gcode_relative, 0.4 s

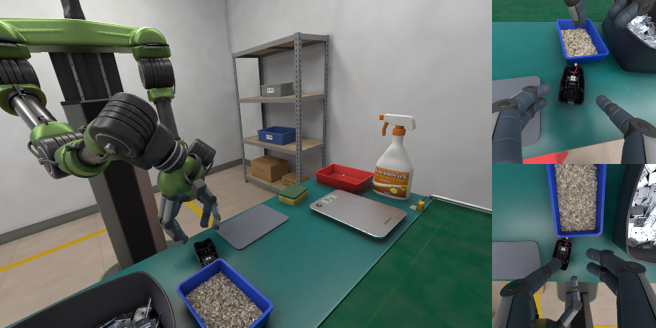R 697 44 128, 0 0 -100, 11 -99 0, 36, tips 0 -28 146, 12 26 147, -12 26 147. L 612 85 58, 73 -16 -67, -21 -98 0, 69, tips 0 42 145, 12 -41 147, -12 -48 146. Camera 1085 -80 390, -77 55 -33, 60 79 -9

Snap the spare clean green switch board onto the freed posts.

T1 G91 G1 X-0.4 Y-0.4 Z0.2
T2 G91 G1 X-12.1 Y2.7 Z18.9 A0.0 B0.0 C0.0 S66.2
T2 M100 (middle) 0.0 1.6 0.9
